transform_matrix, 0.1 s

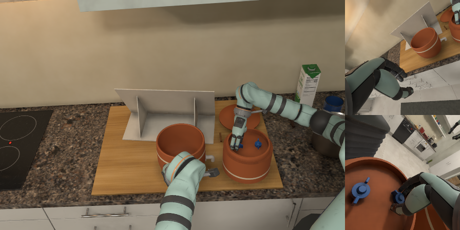R 489 -170 153, -1 0 -100, -29 96 1, 32, tips 13 17 104, 17 62 105, 4 61 105. L 404 230 347, 0 1 -100, -97 25 0, 25, tips 13 -21 104, 18 -59 106, 3 -58 105. Base. Camera -58 589 1127, 58 -47 -66, -68 -73 -7
right matrix: -0.958 -0.286 -0.006 0.489 -0.286 0.958 0.005 -0.170 0.005 0.006 -1.000 0.153; gripper: 0.032; thumb: 0.013 0.017 0.104; index: 0.017 0.062 0.105; middle: 0.004 0.061 0.105
left matrix: -0.246 -0.969 0.005 0.404 -0.969 0.246 0.005 0.230 -0.006 -0.004 -1.000 0.347; gripper: 0.025; thumb: 0.013 -0.021 0.104; index: 0.018 -0.059 0.106; middle: 0.003 -0.058 0.105
base: 0.000 0.000 0.000

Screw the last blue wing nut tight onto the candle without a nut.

right matrix: -0.959 -0.285 -0.006 0.490 -0.285 0.959 0.003 -0.169 0.005 0.005 -1.000 0.152; gripper: 0.030; thumb: 0.013 0.019 0.104; index: 0.017 0.060 0.105; middle: 0.004 0.059 0.105
left matrix: -0.246 -0.969 0.005 0.404 -0.969 0.246 0.004 0.230 -0.005 -0.003 -1.000 0.347; middle: 0.003 -0.059 0.105
